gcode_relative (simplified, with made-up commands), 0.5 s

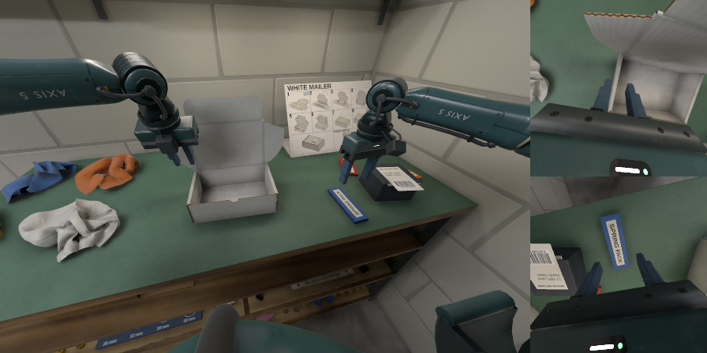R 442 -334 951, 0 0 -100, -9 100 0, 61. L 539 110 1001, 35 -2 -94, -3 -100 1, 26. Base. Camera 114 -17 1245, 78 -16 -61, -20 -98 0

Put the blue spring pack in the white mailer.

T1 G91 G1 X0.0 Y-0.9 Z-23.0 A0.0 B0.0 C-0.5 S60.8
